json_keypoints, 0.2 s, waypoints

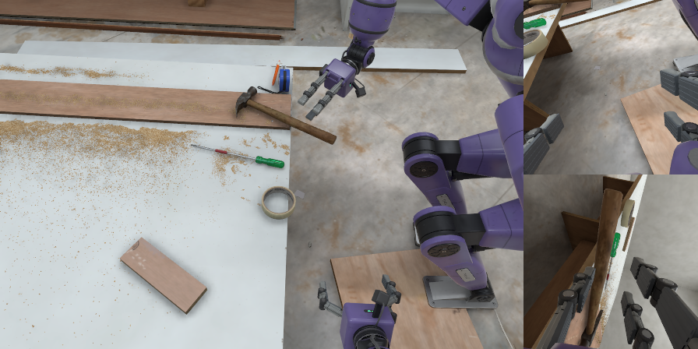R 491 -297 374, 59 77 -24, 12 21 97, 46. L 395 215 314, 4 -83 -56, -100 -3 -3, 128. Camera 586 551 1194, 4 -59 -81, -100 -7 1
{"right": {"points": [420.5, -389.9, 402.4, 487.3, -304.3, 341.5, 495.3, -290.4, 406.0]}, "left": {"points": [390.3, 314.7, 381.5, 320.6, 213.6, 312.2, 468.5, 217.4, 316.0]}}

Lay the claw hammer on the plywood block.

{"right": {"points": [442.4, -354.8, 371.2, 509.8, -267.1, 314.0, 516.6, -255.1, 378.9]}, "left": {"points": [390.3, 314.9, 381.0, 320.8, 213.5, 312.0, 468.7, 217.4, 316.0]}}
